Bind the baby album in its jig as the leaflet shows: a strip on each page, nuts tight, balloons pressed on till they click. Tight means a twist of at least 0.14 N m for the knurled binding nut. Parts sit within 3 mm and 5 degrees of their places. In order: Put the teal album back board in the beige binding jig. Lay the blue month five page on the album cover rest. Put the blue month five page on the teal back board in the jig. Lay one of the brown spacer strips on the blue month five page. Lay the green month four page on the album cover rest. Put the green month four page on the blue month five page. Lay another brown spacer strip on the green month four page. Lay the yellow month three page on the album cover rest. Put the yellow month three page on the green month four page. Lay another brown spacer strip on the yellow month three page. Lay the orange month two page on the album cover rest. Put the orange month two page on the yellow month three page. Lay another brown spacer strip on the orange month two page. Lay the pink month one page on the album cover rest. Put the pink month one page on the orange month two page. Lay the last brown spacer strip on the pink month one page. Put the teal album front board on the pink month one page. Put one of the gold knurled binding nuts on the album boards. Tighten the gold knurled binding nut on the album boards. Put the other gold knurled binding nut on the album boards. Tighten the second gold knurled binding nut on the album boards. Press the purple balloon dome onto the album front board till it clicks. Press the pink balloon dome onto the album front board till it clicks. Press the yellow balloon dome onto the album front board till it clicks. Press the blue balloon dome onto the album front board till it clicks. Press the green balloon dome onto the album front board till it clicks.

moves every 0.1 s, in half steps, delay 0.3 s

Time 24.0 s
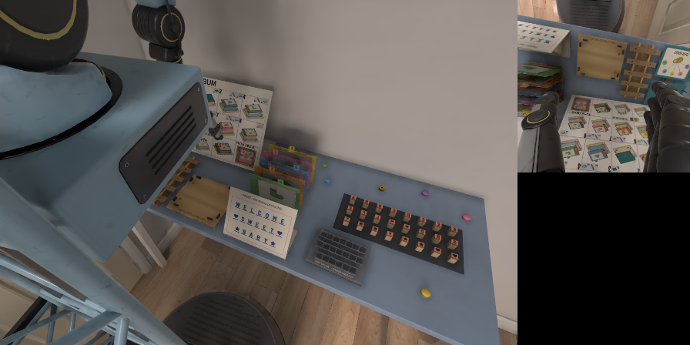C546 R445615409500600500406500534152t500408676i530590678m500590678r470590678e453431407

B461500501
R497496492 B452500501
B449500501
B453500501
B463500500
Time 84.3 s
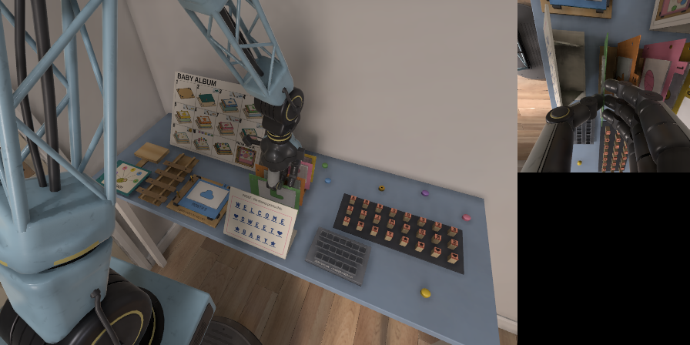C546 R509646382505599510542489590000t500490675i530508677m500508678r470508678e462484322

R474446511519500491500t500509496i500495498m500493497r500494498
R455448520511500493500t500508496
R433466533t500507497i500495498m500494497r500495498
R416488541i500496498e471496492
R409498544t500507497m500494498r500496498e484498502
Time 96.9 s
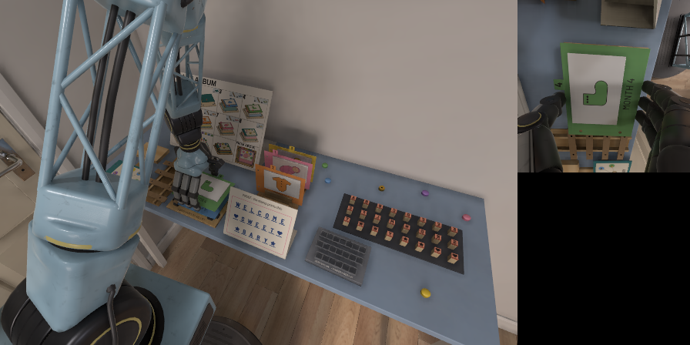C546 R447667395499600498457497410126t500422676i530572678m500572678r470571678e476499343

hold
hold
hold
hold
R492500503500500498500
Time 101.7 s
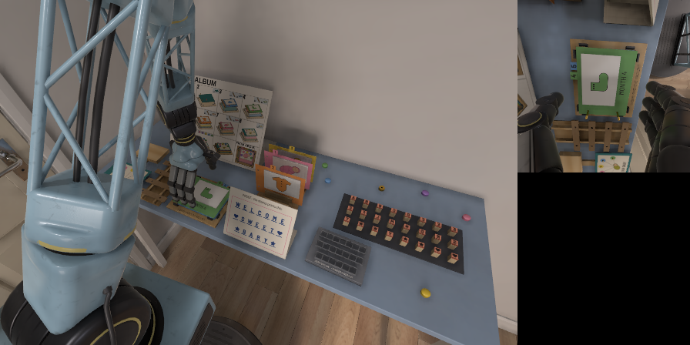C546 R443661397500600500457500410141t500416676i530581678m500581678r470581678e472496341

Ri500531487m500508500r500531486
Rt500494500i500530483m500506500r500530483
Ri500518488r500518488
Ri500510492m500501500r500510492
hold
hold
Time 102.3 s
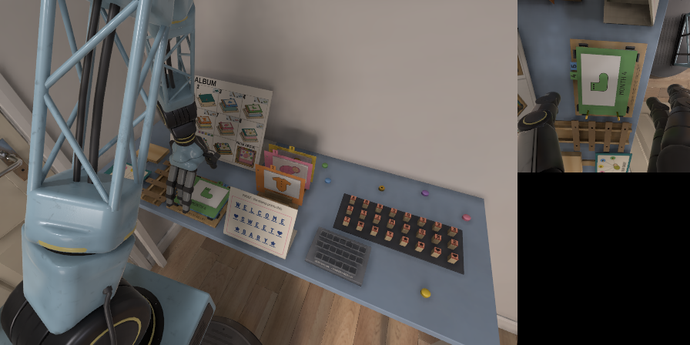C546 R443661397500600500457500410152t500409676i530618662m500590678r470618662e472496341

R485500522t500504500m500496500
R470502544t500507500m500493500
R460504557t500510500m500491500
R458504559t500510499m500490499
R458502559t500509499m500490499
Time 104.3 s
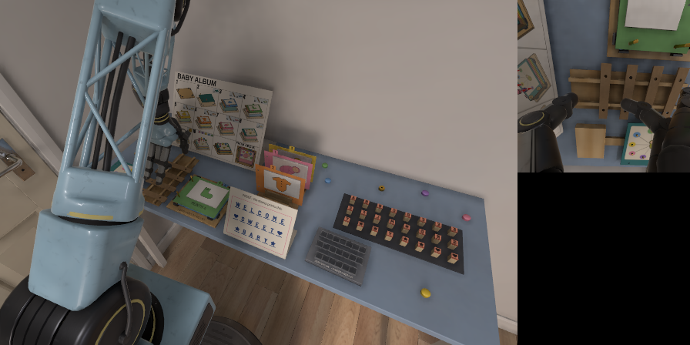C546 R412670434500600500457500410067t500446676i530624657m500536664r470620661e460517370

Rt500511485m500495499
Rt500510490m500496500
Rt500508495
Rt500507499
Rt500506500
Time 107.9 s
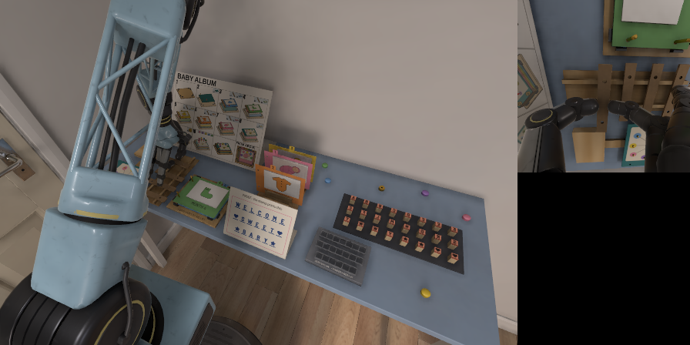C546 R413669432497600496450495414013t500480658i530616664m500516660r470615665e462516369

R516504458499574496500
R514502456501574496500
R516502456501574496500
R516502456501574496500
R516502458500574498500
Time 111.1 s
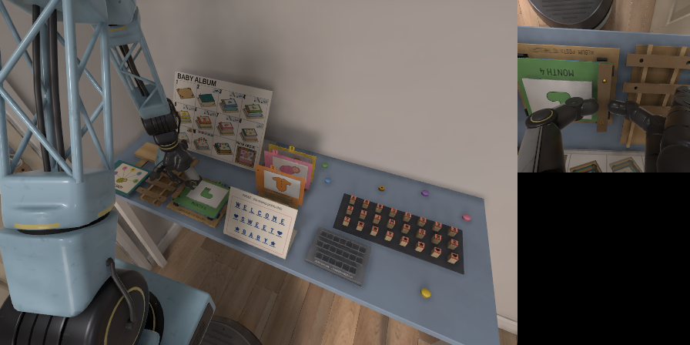C546 R427673405500600501410500544012t500480658i530619662m500516660r470618662e441500356

R500500500
Rr500503497
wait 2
R500514500
R500524500i500503498r500504497
R500518500i500501499m500499500r500502499
Rt500499500i500499500m500501500r500501500
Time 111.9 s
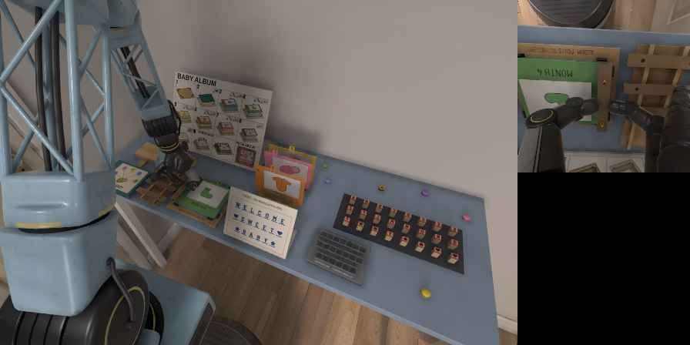C546 R426674405500600501410499544012t500480658i530619662m500516660r470617663e441501358

R500496498i500499501
Rt500498500m500502500
R500496500t500496500i500503498m500505500r500502498
R502490500t500496500i500504497m500505500r500505496
R504464499i500504496m500504500
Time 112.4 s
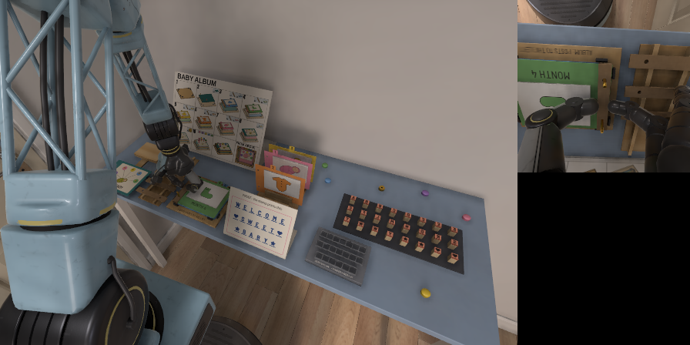C546 R426677404500600501410500543014t500480658i530619662m500517660r470618663e441502359

R508438497
R517428492i500503497r500505496
R523438491
R517464494r500503497
hold
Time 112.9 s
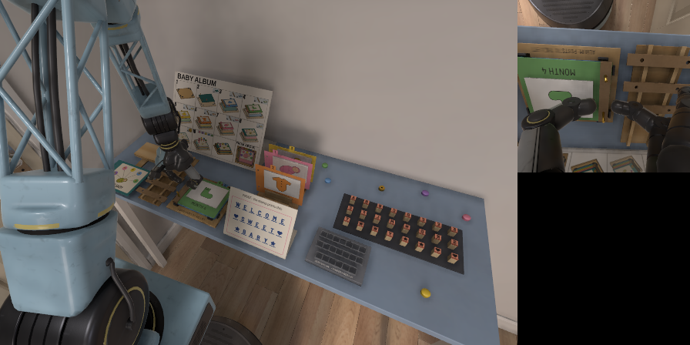C546 R428668404500600501410499543023t500476658i530623658m500522660r470621660e444495350

hold
hold
Rm500501500
Rt500492508i500496504m500508507r500495504
Rt500474519i500485512m500529518r500485512
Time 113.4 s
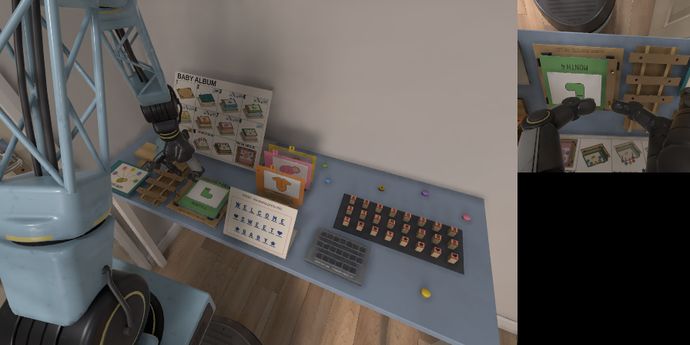C546 R431661403500600501410500543023t500475658i530624657m500522660r470625657e445493346

Rt500449520i500475517m500546519r500474517
Rt500446512i500472517m500552511r500472517
Rt500456501i500480511m500536502r500479511
Ri500489505
Rt500489497i500495502m500511498
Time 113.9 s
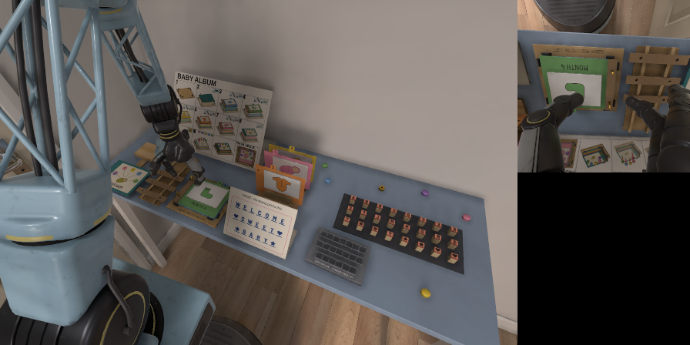C546 R431661403500600501410500543111t500432680i530602673m500567681r470601673e445493346

Rt500496498m500507498
R502496500t500500499i500498500m500501498r500498500
R518478504t500504499i500494500m500495499r500495500
R535456509t500507500i500491500m500492500r500492500
R555432514500502502500t500509500i500490500m500491500r500490500
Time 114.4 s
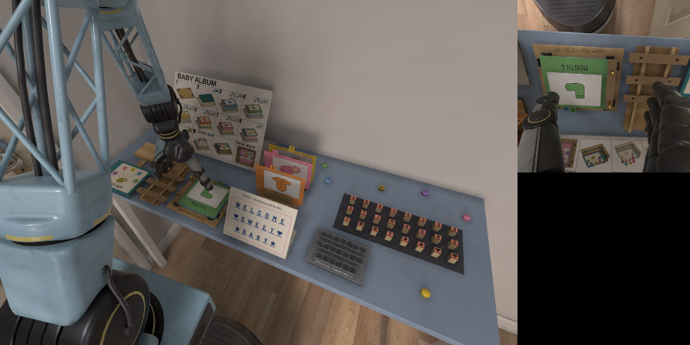C546 R431661403500600501410500543152t500409676i530590678m500589679r470590678e446493346

R568418519500504502500t500510500i500490500m500490500r500490500
R576420523500512500500t500509499i500490499m500490499r500490499
R578434521498522500500t500507499i500490499m500490499r500490499
R578448523498536500500t500506499i500490499m500490499r500490499
R582462523500548500500t500507500i500490500m500489500r500490500
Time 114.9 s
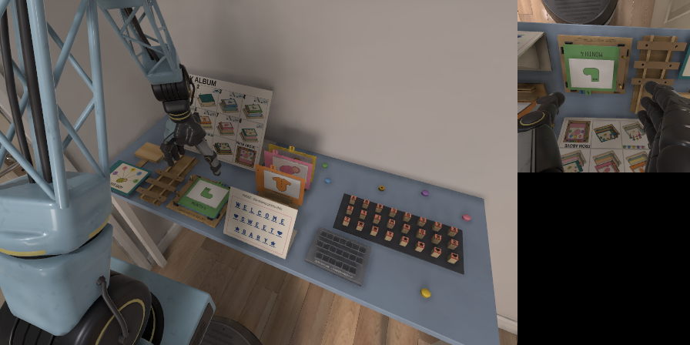C546 R445644407500600501412499547129t500421676i530574679m500574678r470575679e452486332

R584478524500560500500t500508500i500489500m500489500r500489500
R582490523498568500500t500509500i500489500m500489500r500489500
R582496523498574498500t500509500i500488500m500489500r500488500
R582496523500576498500t500509500i500488500m500488500r500488500
R582498521500576498500t500510500i500488500m500488500r500488500
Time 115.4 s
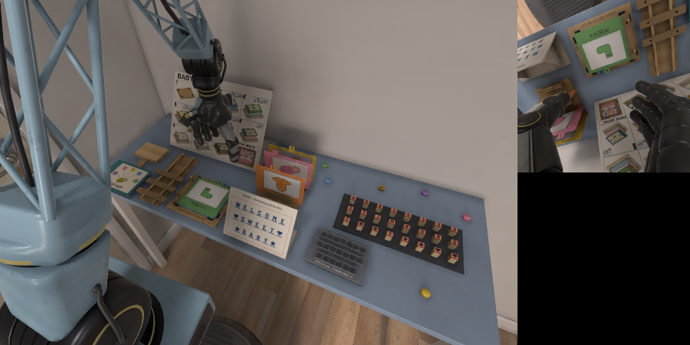C546 R467635413499600500443499582103t500431676i530558678m500558678r470559678e456486330

R584498522500576498500t500510500i500489500m500488500r500489500
R582498523500576500500t500510500i500489500m500488500r500489500
R578498523500572500500t500510500i500488500m500488500r500488500
R564498517500558498500t500510500i500488500m500488500r500488500
R543500512500540498500t500511500i500488500m500489500r500488500
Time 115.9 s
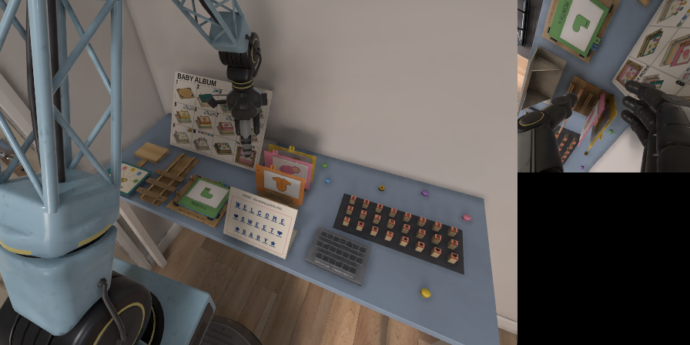C546 R489634419499600500512500599072t500444676i530541678m500540678r470542678e459490337

R521498507500520498500t500512500i500489500m500489500r500489500
Rt500512500i500489500m500489500r500489500
Rt500512500i500490500m500490500r500490500
Rt500512500i500495500m500495500r500495500
R500500500500500500500t500512500i500496500m500497500r500496500
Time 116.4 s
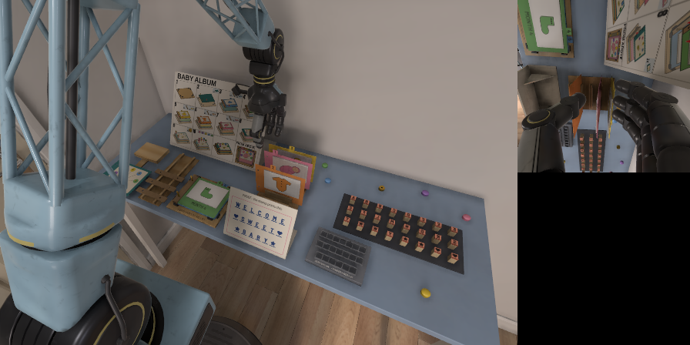C546 R499634423500600500543500590040t500460676i530524678m500523678r470524678e461492341

Rt500512500
Rt500502499i500499500r500499500
Rt500500499i500499500m500499500r500498500
Rt500502500r500499500
Rt500504500
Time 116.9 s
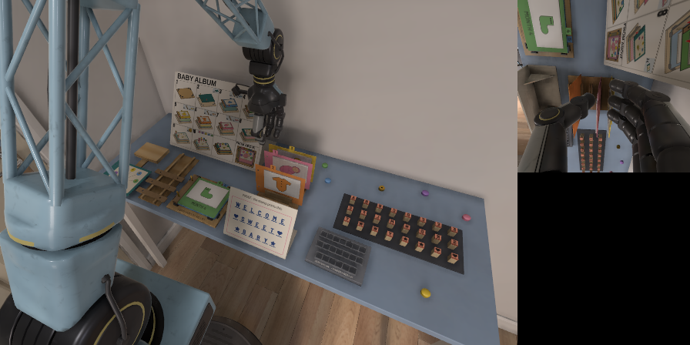C546 R499634422500600500543500590020t500474676i530517678m500517678r470518678e461492341

hold
Rt500505500
R506502497t500501500
R525506493502500498500
R542510492504500499500t500502500
R552512489506500499500t500501500
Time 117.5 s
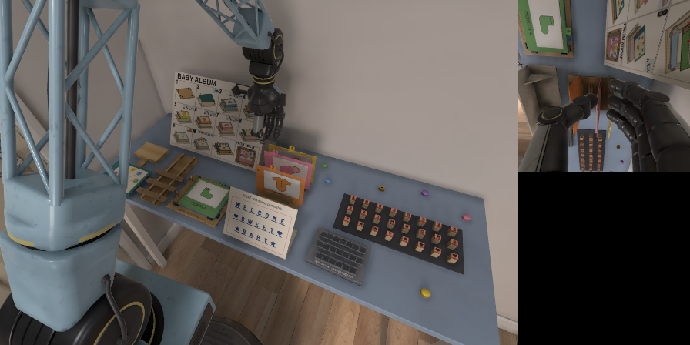C546 R500634422500600500543500590015t500479676i530517678m500517678r470517678e461492341

R558512488506500497500
R558512488505500497500t500501500
R554514489505500497500
R544516492
R529520494502500498500t500501500
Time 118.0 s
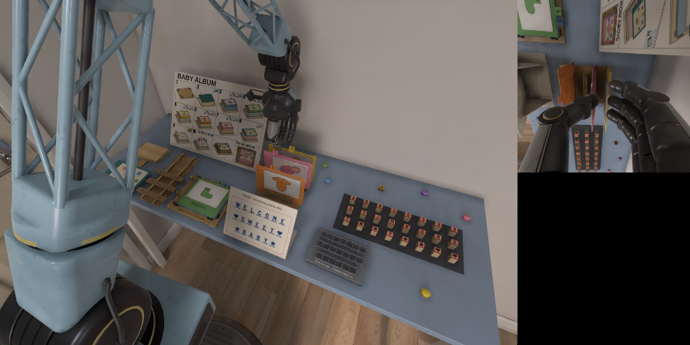C546 R513637420502600504543495590014t500479676i530517678m500517678r470517678e467494341

R516524498
R506526501
R502526500
R500526500
R500516502502500500500
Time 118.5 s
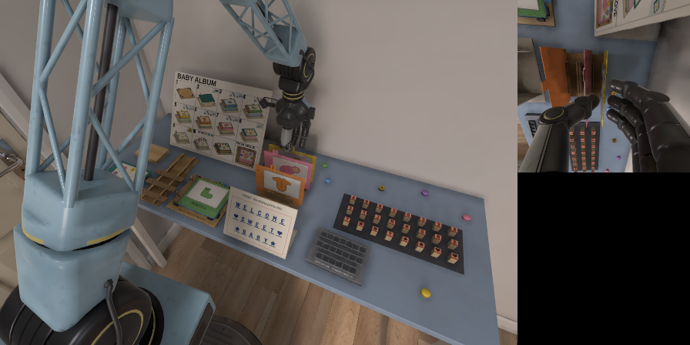C546 R521643419503600506543493590013t500481676i530517678m500517678r470517678e472497343

hold
hold
hold
Rt500502500i500498500m500498500r500498500
Rt500504500i500495500m500496500r500495500
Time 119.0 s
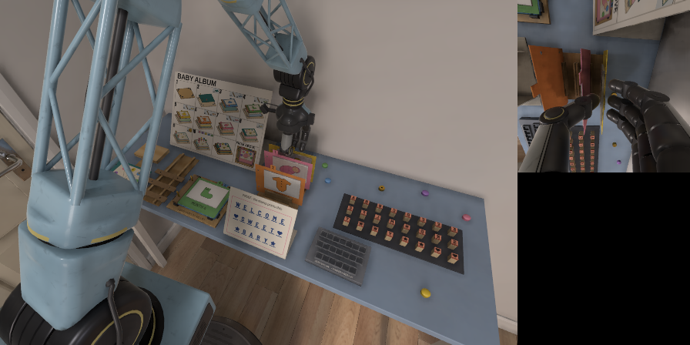C546 R521646419503600507543493590013t500481676i530517678m500517678r470517678e473498344

Rt500504500m500495500
Rt500504500i500495500m500495500r500495500
Rt500504500i500495500m500495500r500495500
Rt500504500i500495500m500495500r500495500
Rt500504500i500496500m500496500r500496500
Rt500501500i500499500m500499500r500499500
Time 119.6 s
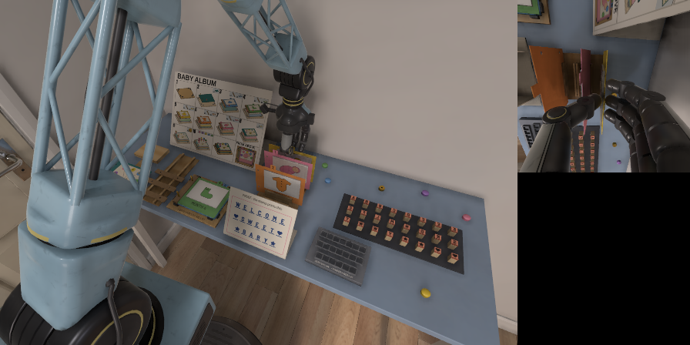C546 R521646419503600507543493590002t500486676i530511678m500511678r470511678e473498344

Rt500509495i500495497m500495497r500495497
Rt500518490i500490495m500490495r500490495
Rt500523487i500487494m500487494r500487494
hold
Rt500521489
hold
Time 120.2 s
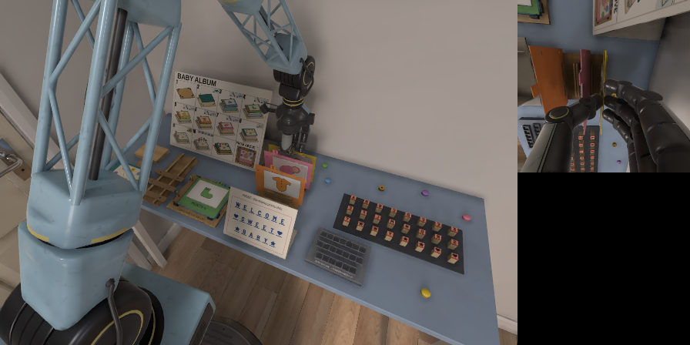C546 R521646419503600507543493590000t500489674i530508678m500508677r470508678e473498344

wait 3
R500496498
hold
hold
R498482498513500494500
R497464495526500487500t500517492i500490496m500490496r500490496
R493448493530500484500t500513494i500492497m500492497r500492497
R490442499528500486500t500511495i500494497m500494497r500494497
R481430507519500491500t500509497i500494498m500494498r500494498
R468422514511500495500t500508497i500495498m500495498r500495498
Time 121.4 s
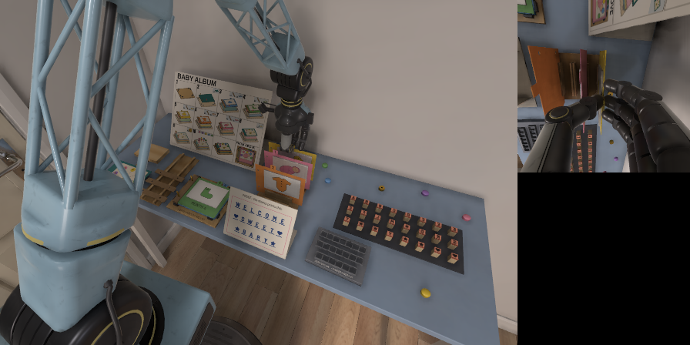C546 R520641418509598519542479588000t500489674i530508678m500508678r470508678e469491335

R450438525t500507497i500496498r500496498
R435462533m500495498
R413484543500500500500t500506497
R398494549t500506498m500496498
R388500549i500496499r500496499
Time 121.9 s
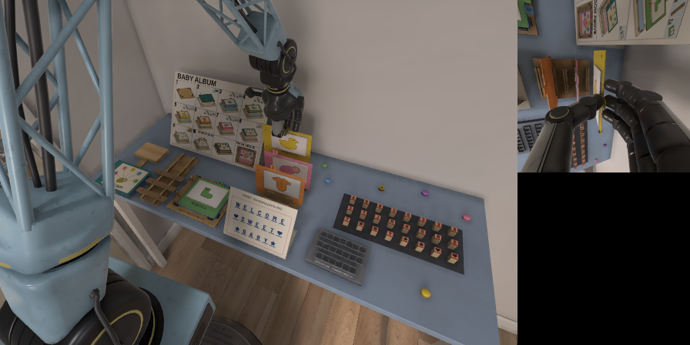C546 R511624423515594531540466585000t500489675i530508678m500509678r470508678e458484325

R388502549498500500500t500505498
R387504543496500501500
R384506537495500503500
R383510528494500503500i500497498
R384512522492500503500r500497498
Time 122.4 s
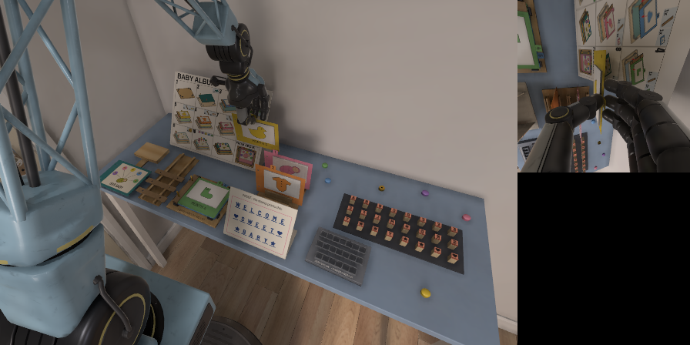C546 R484623435515594530540466585000t500488675i530508678m500509678r470508678e444484331

R380514520491500505500
R380514518491500507500
R381514514489498507500
R379514514489498507500
R379514514489500505500
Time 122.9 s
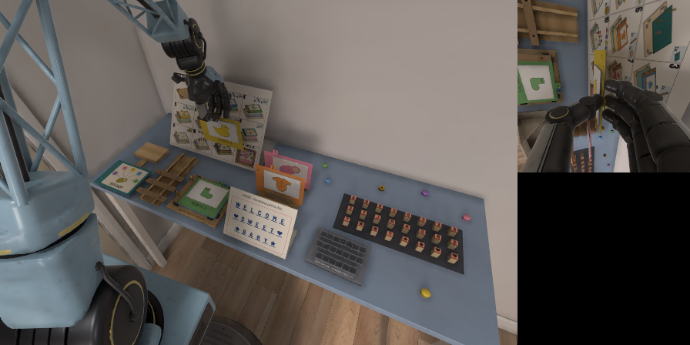C546 R452627442511597523542474587000t500488675i530509678m500509678r470508678e432487337

R379516516489500505500
R379516516489500507500e451528532
R381516514489500507500e453530532
R383516514489500507500
R388518521487500508500
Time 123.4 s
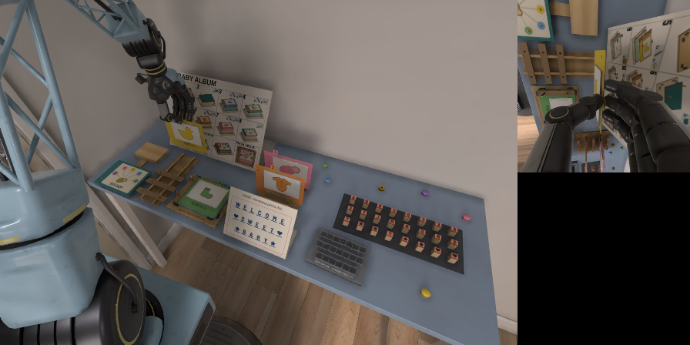C546 R419631445507599513542485589000t500488675i530509678m500509678r470508678e420493345

R407528532480500511500
R428538543474500515500
R457540549470500516500
R477540549470500516500
R489538547472500514500
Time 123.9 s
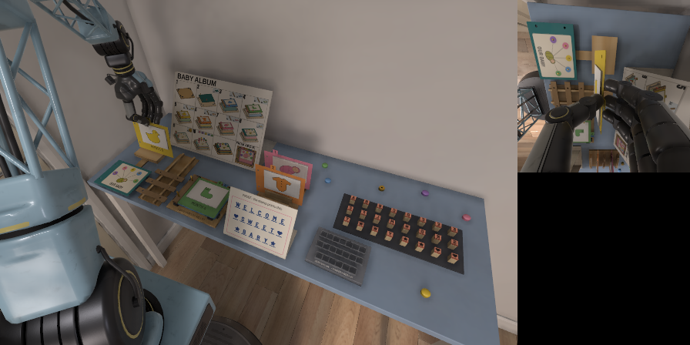C546 R390636451500600499543501590000t500488675i530509678m500509678r470508678e412506361

R493538548474500515500
R494538544476500515500
R499538540476500513500
R497536536478500513500
R499538534480500511500
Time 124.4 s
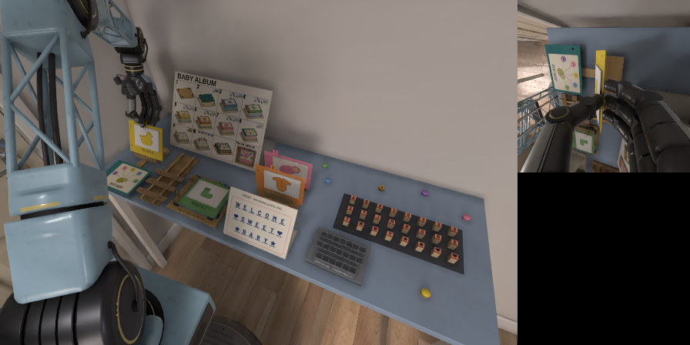C546 R383646463488595473541530586000t500488675i530509678m500509678r470509678e416532383

R503544525487502506500
R502552516494502503500
R506552515
R512548518
R512544518
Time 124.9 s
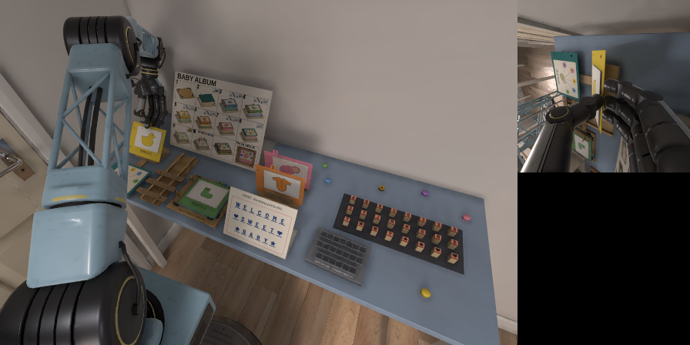C546 R383657471480588457538547579000t500489675i530509677m500509678r470508677e418557395

R508536515i500497499m500492496
R505522509
Rm500492496
hold
hold
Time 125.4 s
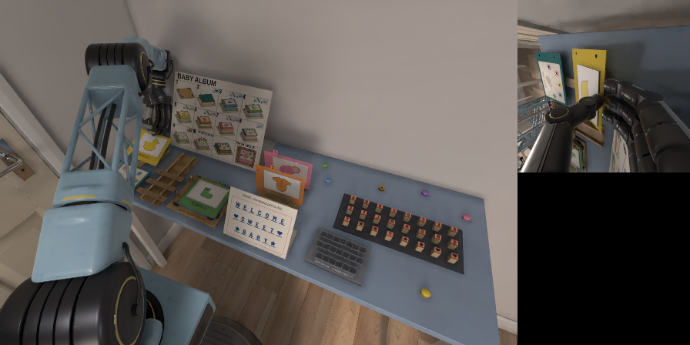C546 R385668475479587456538549579002t500488675i530508677m500514680r470507677e419569399

R502498502t500504499i500499500m500493497r500499500
R501496504504500499500t500483507i500520507m500514504r500521507
R503494506506500497500t500445509i500558507m500551505r500558508
R503494506t500426502i500568502m500564501r500569503
R501494504504500499500t500437496i500551497
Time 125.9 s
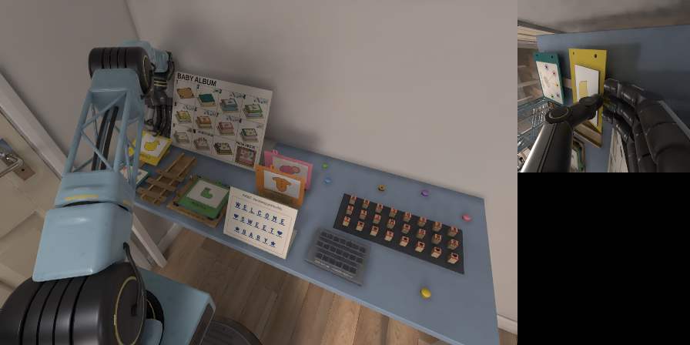C546 R385668476479588457538548579006t500486676i530512679m500516681r470511679e419569399

R502492502505500497500t500463492i500535492m500534492r500535492
R499472496511500495500t500480493m500519494
R494452487517498492500m500511496
R491442479523486493500
R487448474525472493500t500498499
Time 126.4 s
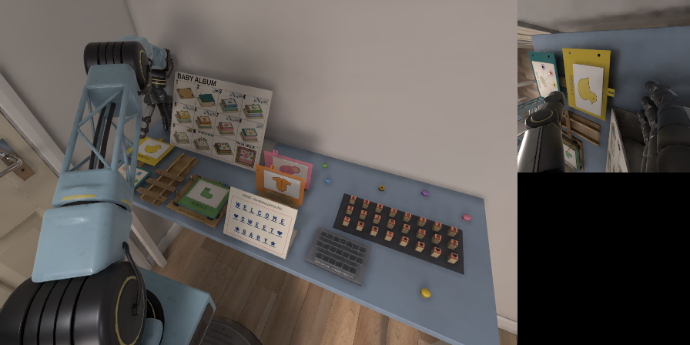C546 R385666477481590462539543582151t500412678i530587679m500586680r470586680e418562397

R487468476525448497500
R489490478522426503500
R489504478518412504500
R489506476517408506500
R489506476517406506500
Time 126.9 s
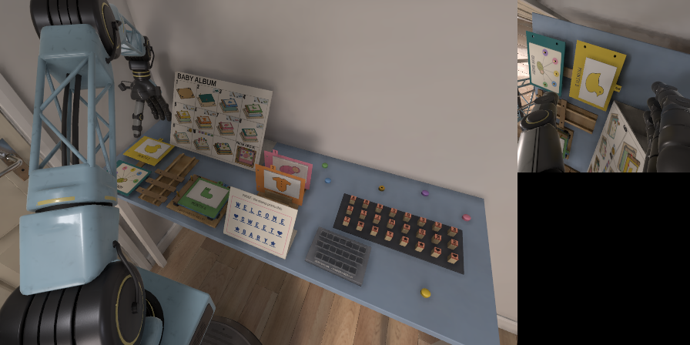C546 R383656471494597478506522597152t500407676i530590678m500590678r470590678e414538386

R491506477517406506500
R491508479517406506500
R493506479517406506500
R494506483511406506500
R496506487506406503500
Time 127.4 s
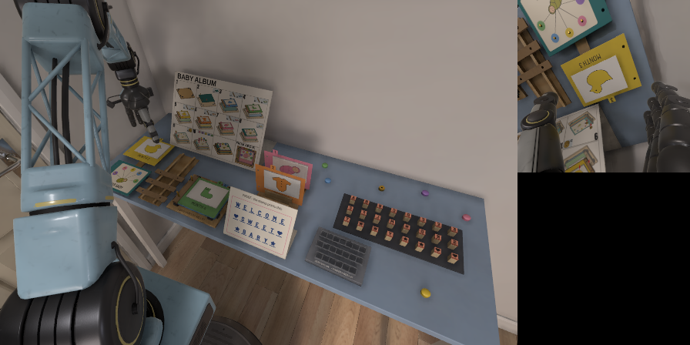C546 R380658466501600493427505568152t500407676i530590678m500590678r470590678e418527380

R497508492502406502500
R497506494500404502500
R499504496500404500500
R499504496500406500500
R497504494500406500500
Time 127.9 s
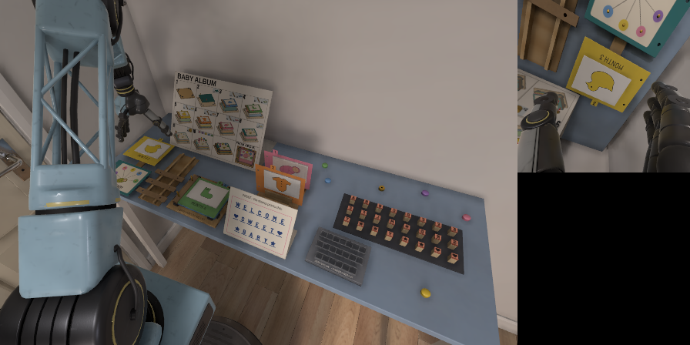C546 R378660462500600500401500485152t500407676i530590678m500590678r470590678e428526380

R499506494498408500500
R499506496498426500500
R498502498500446502500
R499502496500470502500
R500500498500490500500
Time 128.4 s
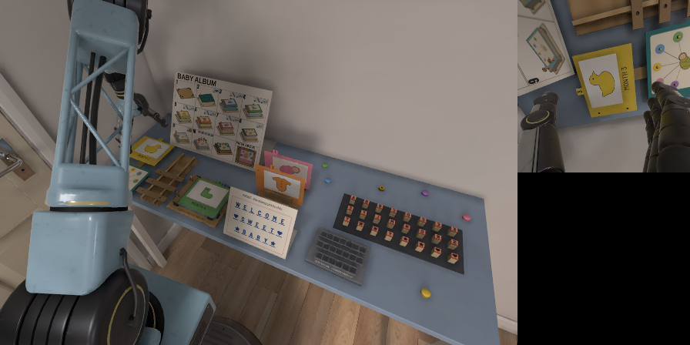C546 R378661461501600500445500417152t500407676i530590678m500590678r470590678e437530383

hold
hold
R502522500498500502500t500501500i500499500m500499500r500499500
R502542500t500503501
R502550500498500502500t500506503i500497501m500497501r500497501
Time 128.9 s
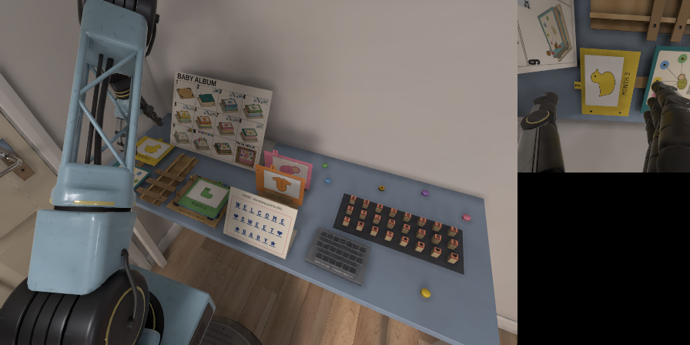C546 R378661461500600500457500410152t500407676i530590678m500590678r470590678e438531384

R500542500t500501500i500499500m500499500r500500499
R502536500500498500500
R502530500r500501499
R500526498500500500500t500498499i500501500m500501500
R500522500
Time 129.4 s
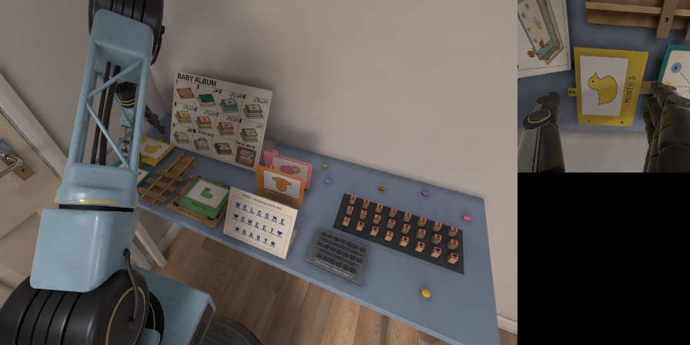C546 R378672461499600498458498409152t500411677i530588678m500588678r470588678e438537388

R500514500
hold
hold
R500500500
hold
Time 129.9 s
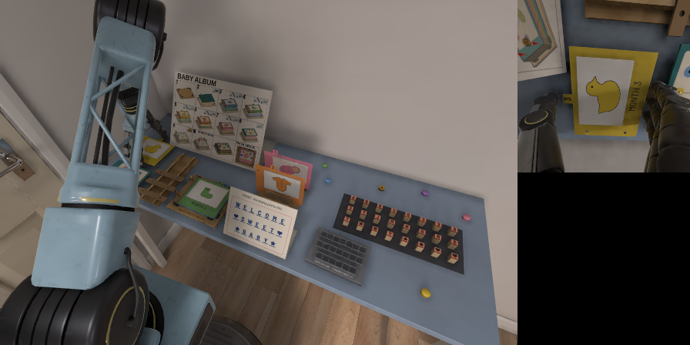C546 R378677461499600498458498409152t500409676i530589678m500589678r470589678e438540389

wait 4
Rt500503500i500497500m500497500r500496500
Rt500507500i500494500m500494500r500493500
Rt500510500i500491500m500491500r500490500
Rt500509500i500491500m500491500r500495500
Rt500497500i500501500m500496500r500501500
Rt500501501i500501500m500501500r500499500
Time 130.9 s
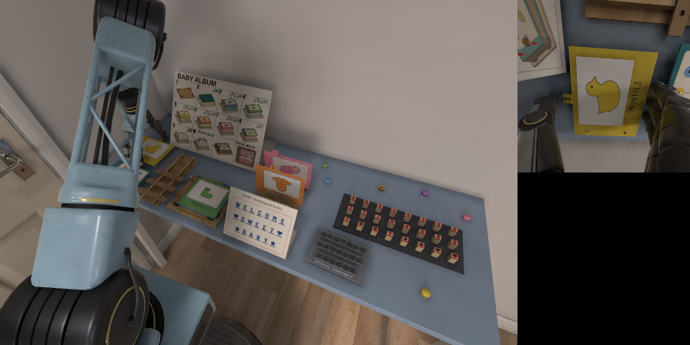C546 R378677461499600498458498409147t500414676i530584679m500584679r470583678e438540389

Rt500505503i500500501r500497501
Ri500498501
Ri500497501m500497501r500496501
Rt500504501r500495501
hold
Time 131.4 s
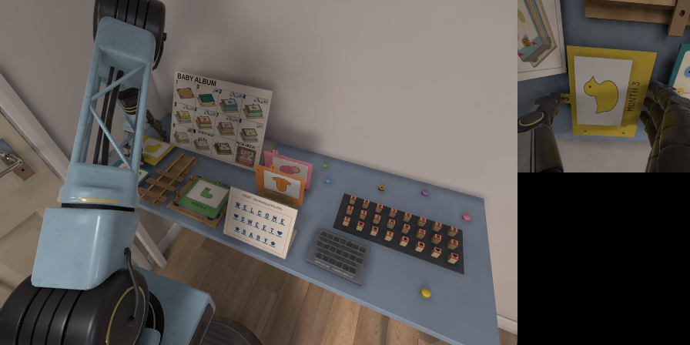C546 R378677461499600498458498409144t500415677i530583678m500582678r470581678e438540389

Ri500497500
Rm500498500
R500488498
R499464494
R502448482
R511450463
R524464441
R541474421
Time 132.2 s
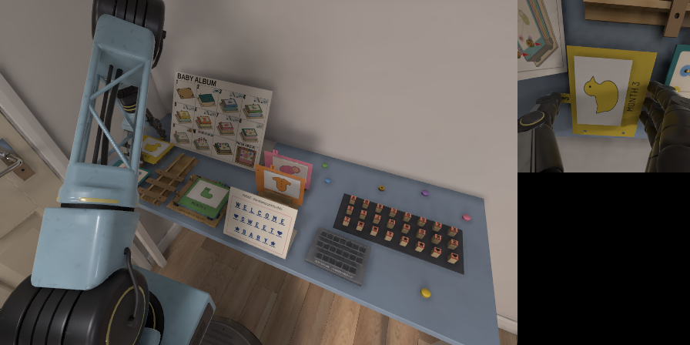C546 R378672460499600499458498409143t500415676i530581678m500581678r470580678e439535387

R559482409
R577490410
R587498413
R590500416
R590500416
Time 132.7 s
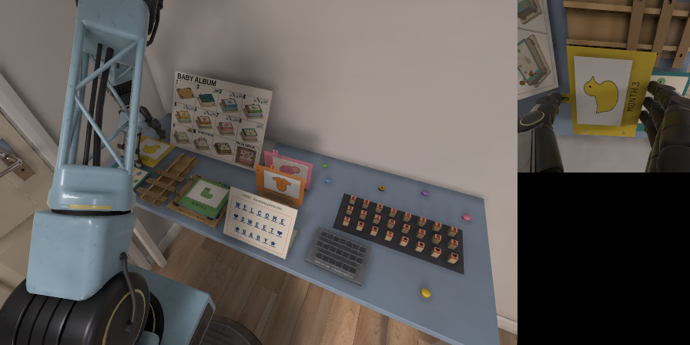C546 R388665441499600499458499409143t500415676i530581678m500581678r470580678e447518374

R588498417
R590500419
R594502422498502500500
R599504429
R602506435
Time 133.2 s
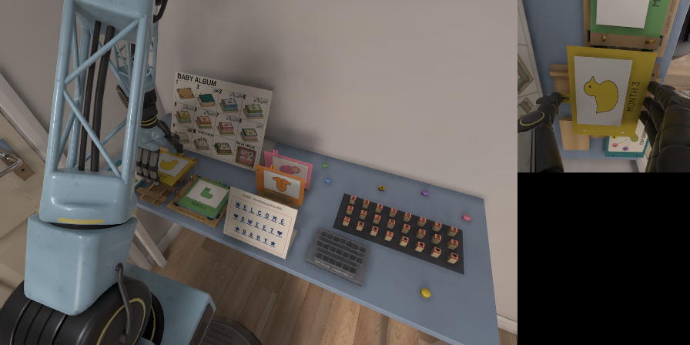C546 R412665419499600499458499409143t500415676i530581678m500581678r470580678e460506359

R603508443
R600508449
R584506459498500500500
R558504474
R532504484498500500500
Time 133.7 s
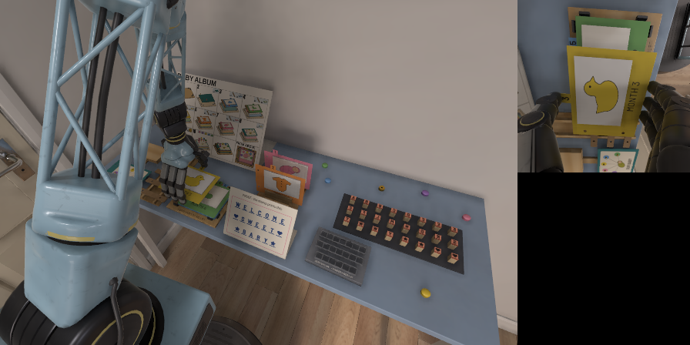C546 R439666401499600499457499410143t500415676i530581678m500581678r470580678e472500346

R517502490
R511500495
hold
hold
R500500500
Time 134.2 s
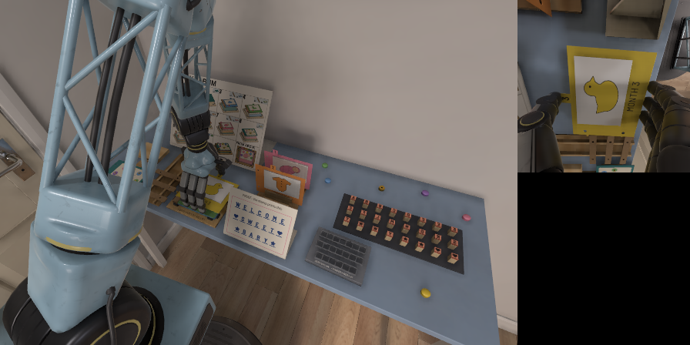C546 R451667395499600498457498410143t500415676i530581678m500581678r470580678e478499342

hold
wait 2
R492500503
R481500505502500500500
R475502509502498498500
R475502509502498498500
